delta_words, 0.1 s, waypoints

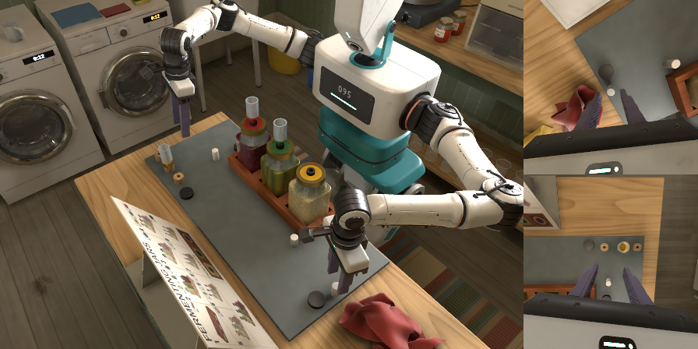R -259 753 925, -10 99 -6, -47 0 88, 59. L 148 862 486, 0 100 0, -29 0 96, 45. Base. Camera 1824, -2 72 69, 100 3 0

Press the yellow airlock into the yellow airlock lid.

R left 61 down 43 away 1 tipnear 1 ccw 8 tipleft 3 L left 1 cw 1 B500500500
